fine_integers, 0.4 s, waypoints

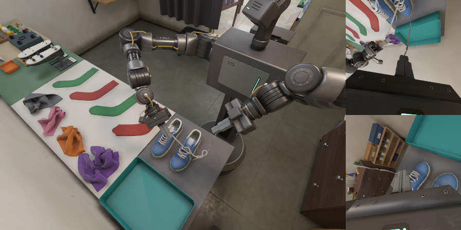R 543 -104 263, 13 75 -65, 66 -56 -51, 0. L 466 66 404, 57 -45 -69, 61 79 -2, 0. Base. Camera 767 148 920, -41 -39 -83, -65 76 -4
54325,-10418,26322,-22117,-7613,-5187,0,46588,6617,40357,7498,22327,-3501,0,0,0,0

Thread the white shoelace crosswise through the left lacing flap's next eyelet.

54371,-10345,26351,-22118,-7617,-5176,42,44761,4060,32121,13755,18987,-6535,33,32,0,10
